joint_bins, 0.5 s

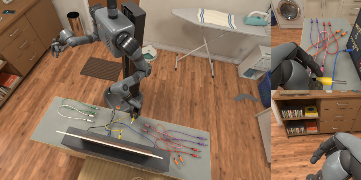R joints -6 21 -19 135 -14 -96 104, 484 -254 169, 46 30 -83, 32 -93 -16, 11, tips 17 27 124, 25 65 125, 6 44 75, -13 40 67. L joints -28 9 20 137 -24 -109 132, 228 545 157, 40 41 -82, 84 -51 15, 0, tips 14 -35 123, 24 -56 125, 6 -45 63, -14 -43 57. Torso joints 714. Base. Camera 456 823 1076, -32 -41 -85, -83 56 5

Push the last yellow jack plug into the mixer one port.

128 128 128 128 128 128 128 30 128 128 128 128 128 128 128 128 128 128 128 128 152 140 170 77 140 129 143 0 128 125 127 127 132 126 128 128 128 128 128 128 128 128 128 128
